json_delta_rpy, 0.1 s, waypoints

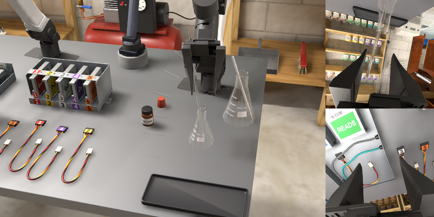R 400 -293 119, -4 3 -100, 0 100 3, 75. L 298 359 151, 84 24 -49, -27 96 2, 50. Camera 1101 639 701, -73 -36 -58, -41 91 -3

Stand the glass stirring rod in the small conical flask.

{"right": {"position": {"x": 0.0, "y": 0.1, "z": 0.0}}, "left": {"position": {"x": -3.3, "y": -1.8, "z": 5.6}, "rotation": {"roll": -0.2, "pitch": 1.1, "yaw": 0.0}, "grip": 0.75}}
